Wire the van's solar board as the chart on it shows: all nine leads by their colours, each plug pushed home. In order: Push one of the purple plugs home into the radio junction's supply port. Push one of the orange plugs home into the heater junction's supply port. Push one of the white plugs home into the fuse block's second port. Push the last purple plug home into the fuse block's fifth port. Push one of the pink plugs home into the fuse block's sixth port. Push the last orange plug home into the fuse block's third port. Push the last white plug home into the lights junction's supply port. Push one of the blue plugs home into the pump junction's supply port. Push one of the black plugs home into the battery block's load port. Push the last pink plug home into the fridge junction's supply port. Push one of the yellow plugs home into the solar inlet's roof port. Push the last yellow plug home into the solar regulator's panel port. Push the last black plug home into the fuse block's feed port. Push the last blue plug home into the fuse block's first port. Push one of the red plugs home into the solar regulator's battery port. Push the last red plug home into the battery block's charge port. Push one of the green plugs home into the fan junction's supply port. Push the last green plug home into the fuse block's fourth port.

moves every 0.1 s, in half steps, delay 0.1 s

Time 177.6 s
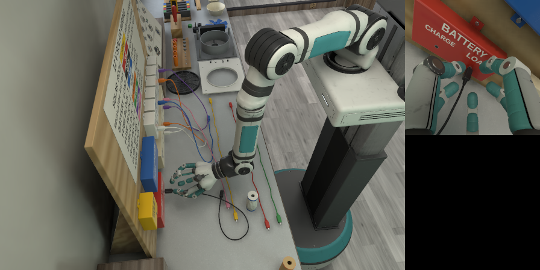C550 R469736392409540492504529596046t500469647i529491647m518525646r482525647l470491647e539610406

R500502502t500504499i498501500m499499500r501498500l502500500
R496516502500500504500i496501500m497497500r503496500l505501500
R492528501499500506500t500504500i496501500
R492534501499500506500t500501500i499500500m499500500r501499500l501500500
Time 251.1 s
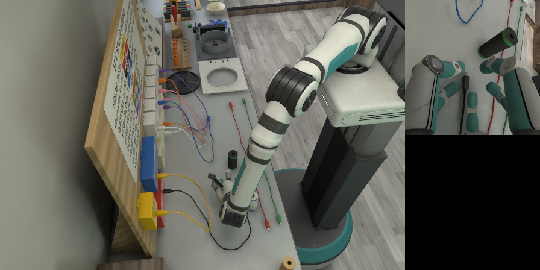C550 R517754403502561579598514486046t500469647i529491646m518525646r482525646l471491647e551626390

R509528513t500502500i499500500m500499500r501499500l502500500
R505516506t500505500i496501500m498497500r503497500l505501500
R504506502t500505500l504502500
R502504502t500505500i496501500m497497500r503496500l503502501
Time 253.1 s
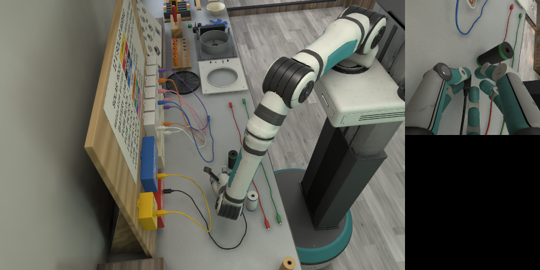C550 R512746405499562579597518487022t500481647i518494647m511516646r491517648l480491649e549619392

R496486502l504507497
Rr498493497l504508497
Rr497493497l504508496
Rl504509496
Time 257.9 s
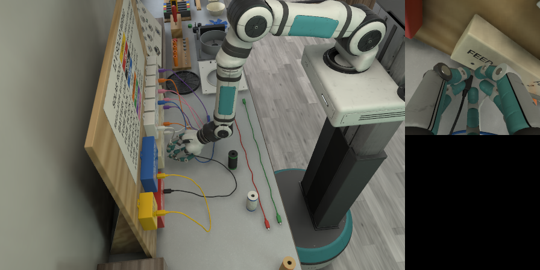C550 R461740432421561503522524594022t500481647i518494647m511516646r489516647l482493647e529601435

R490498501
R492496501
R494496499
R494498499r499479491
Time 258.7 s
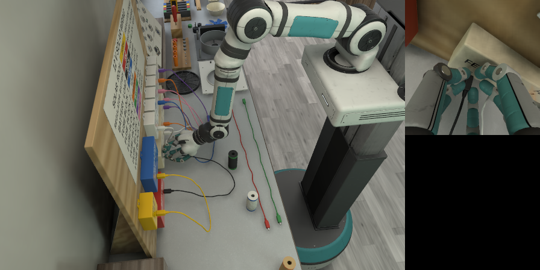C550 R458740431420560502521525595022t500481647i518494647m511515646r489517647l481493647e529603435

R494498501498484528500r499478490l508520491
R494496501498484528500
R494496500498492520500l509519491
R494496499r499477490l510519491
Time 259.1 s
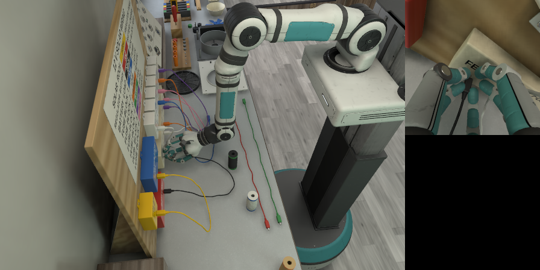C550 R458740431411544494507528596022t500481647i518494647m511515646r489517646l480495647e526611438

Rl511519491
R492496499500498504500l511518491
Rr499476490l512518491
hold
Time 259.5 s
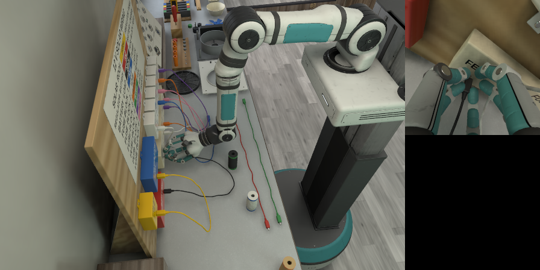C550 R458740431409542493505528596022t500481647i518494647m511515646r489517646l480495647e526613438

Rt500502500i498501500m499499500r499486496l506509496
R494496499t500504500i496501500m497497500r502492499l502502499
R496496500t500501499i498500499m499499499r500495498l504502498
Rt500497500i502499500m501502500r499498499l502501499
R500498500t500492500i507498500m504506500r495503499l498500499
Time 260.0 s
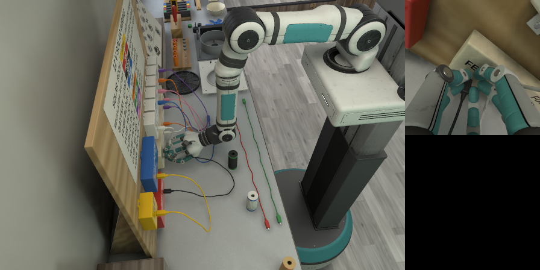C550 R457740431409541493505528596018t500484646i516495646m510513646r491516647l480493647e526613438

Rt500490501i509497501m506508501r493505501l495499500
Rt500493500i508498500r494505500l495499500
Rt500496500r495504500l496499500
Rr497502500l498500500
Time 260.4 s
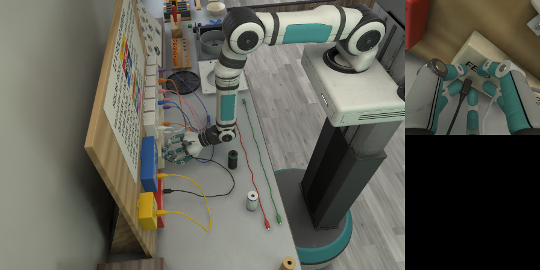C550 R457740431409541492504528596035t500474647i524492647m515521647r485521646l475492647e526613438

Rr499501500
R504498502
R510500503
R516502503500500502500
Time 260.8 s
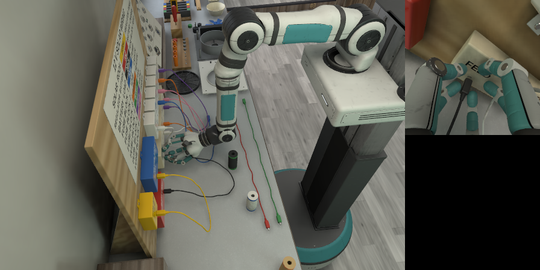C550 R457740431409541492504528596038t500473647i526492646m516522647r484522646l474492647e526613438

R522508504499500506500
R526514504498500506500t500502500i499500500m499498500r501499500l502500500
R524516506497500508500t500505500i495501500m496495500r503496500l505502500
R518514505499500508500t500509500i492502500m494493500r505494500l508503500
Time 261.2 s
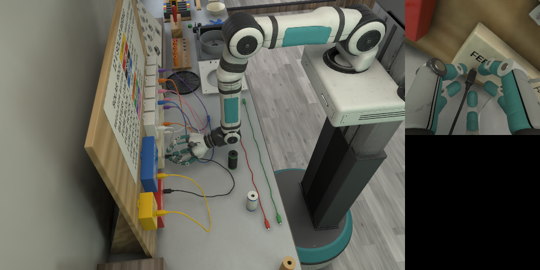C550 R462742431408537492503529596036t500474647i526492646m515521647r484522646l475492647e525616438

R512512503499500506500t500511500i490503500m493491499r506492500l510503500
R504508500i489504500m496495499r507491500l511503500
R502506502t500505500i495502500m497495500r503496500l506502500
Rt500504500i495502500m498497500r503496500l505502500
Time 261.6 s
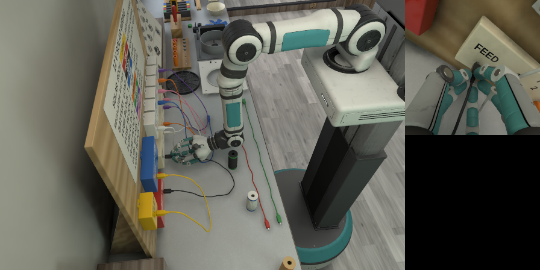C550 R464745432406534492502529596015t500485647i515495647m509513647r490513647l485495647e525622437

R500496502t500503499i496501498m498497498r502497498l504501498
R496494502t500506497i491503495m495493495r505493496l509503495
R490494499t500501500i499500500m499499500r501498500l501500500
R486494499i500500501
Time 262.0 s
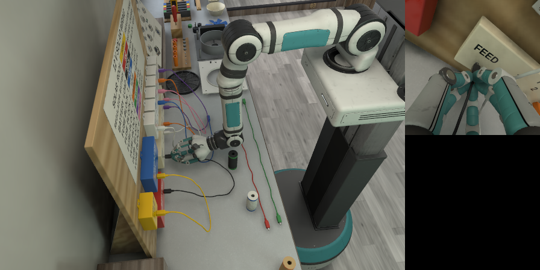C550 R463745432406534492502529596007t500489646i511496645m507509645r493510645l489497646e525622438

R480494500t500499500i501500501m501501501r499501501l500499500
R476496500t500504498i494502497m498496497r504496497l507502496
R474496500t500504498i493502496m498495497r505495496l508502496
R474496500
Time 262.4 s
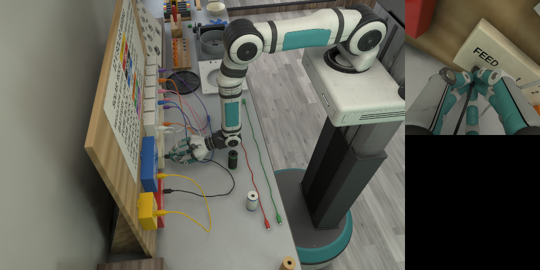C550 R461744431406534492502529596007t500490645i512497646m505510645r492510646l489497646e525621438

Rr504495497
Rt500504498i492502496m497493497r505493496l508502496
R488498503t500506497i490503494m496492495r506492494l510502494
R494498503m496491495
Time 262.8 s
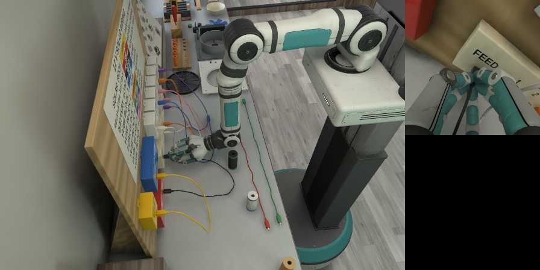C550 R460744431406534492502529596006t500490645i511497646m505510645r493509646l490497646e525621438

R496500502t500499499i496501497m500497498r502498497l503501497
R498500502t500487501i509497500m508507501r495508500l490497500
R502500502t500480502i517494501m513514502r489515501l482494501
R506496502t500480502i518494501m514516503r489516502l480493501
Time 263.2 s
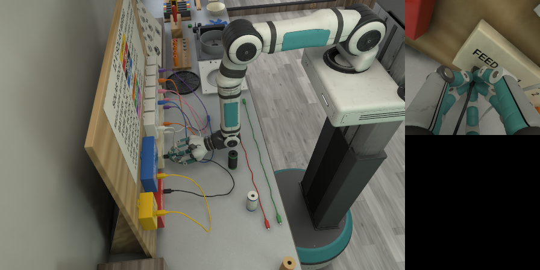C550 R460744431406534492502529596014t500484645i514495645m508512644r491512645l487496645e525622438

R512486503500500496500i513496501r492511501l487496501
R516474503501500492500t500496500i506498500m504505500
R522462504501500490500m501501500r499501500
R524454504501500492500
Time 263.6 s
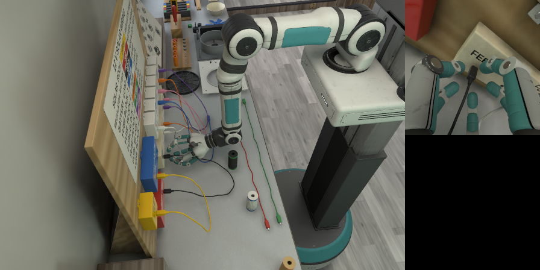C550 R463741431408538492504529596046t500469646i530491646m519525647r482525646l471491646e525617438

R516470503
R506490502500500498500
hold
hold
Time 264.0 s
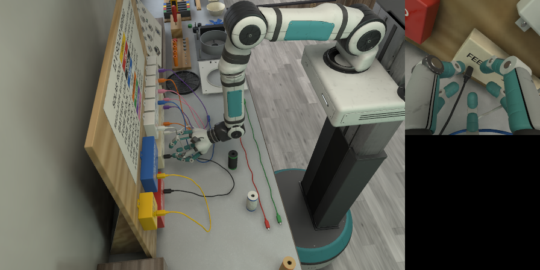C550 R465736432409541492504528596046t500469647i530490646m518525647r482525646l471491646e527609438

hold
hold
R522484504500512496500t500501500m499499500l501500500
R546472506501522492500t500504500i496501500m497496500r502497500l504501500
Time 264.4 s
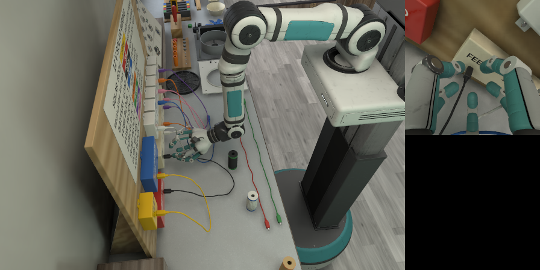C550 R466736432409541493506528596046t500469647i530490646m518525647r482525646l471491646e527609438

R568464504499528488500t500508500i493502500m495494500r505494500l507502500
R584462507499532486500t500510500i490503500m494492500r506491500l510503500
R591462512499534484500t500511500i489504500m493491500r507490500l511503500
R593468518497534484500t500511500i489504500m493490500r507490500l512504500
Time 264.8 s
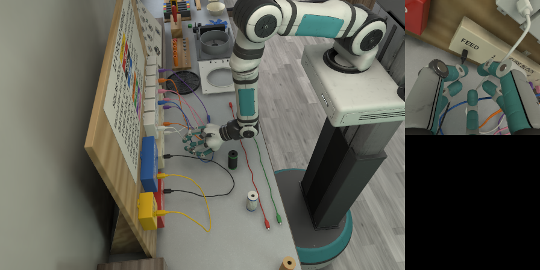C550 R482729434414550512529527592030t500478647i523492647m514519647r486519647l478493647e533597427

R586474525495534484500t500507500i493502500m497497500r504495500l506502500
R577478535495534484500t500504498i494502497m496494497r504495497l506502497
R563484541495534486500t500501500i498500500m498498500r501498500l502501500
R550490548493534485500t500503500i496501500m498497500r502497500l503501500
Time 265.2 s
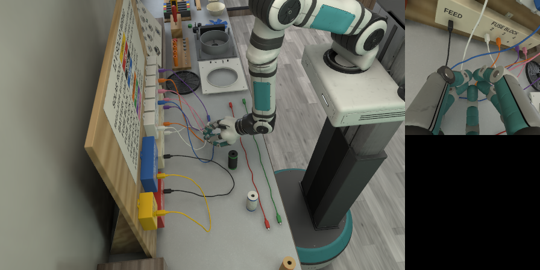C550 R500724440427561531554525580011t500487646i513496646m508511646r492511646l487496646e541585419

R540496553493536485500t500502500i498501499m499498499r502498499l502501499
R531502557493536487500t500501500i500501500m499499500r501499500l501500500
R521510558491534489500i499500500m499499500l501500500
R513516561491534489500t500503499i495501498m497496498r503496498l504501498
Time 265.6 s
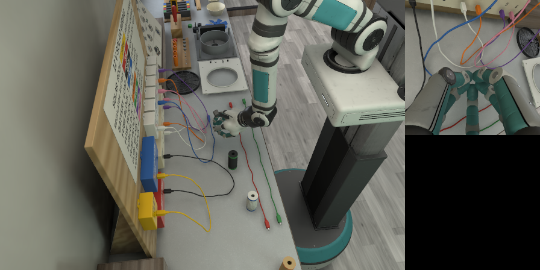C550 R508724452443569544575523562009t500488646i513496646m507510647r493510646l488496646e543579423

R507524563491534489500t500501500i499500500m499499500r501499500l501500500
R503532562491534491500i499501499m499498499r501498499l502501499
R495538560489534491500t500503499i496501498m497496498r503496498l504502498
R489546557489534491500t500501500i499500500m499499499r501499499l501500500
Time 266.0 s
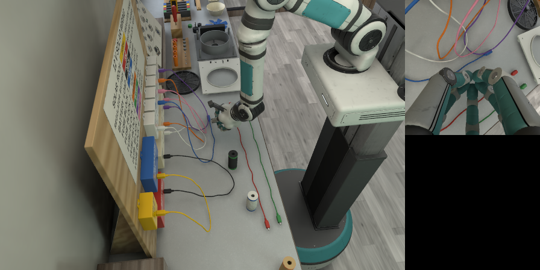C550 R509731466461577551590520538008t500488647i512496646m507509647r493510647l488496647e539580433

R484556553489534493500r501500500l501500500
R480562548486534495500
R475566538488532495500i498501500
R472566526488528495500m499499500
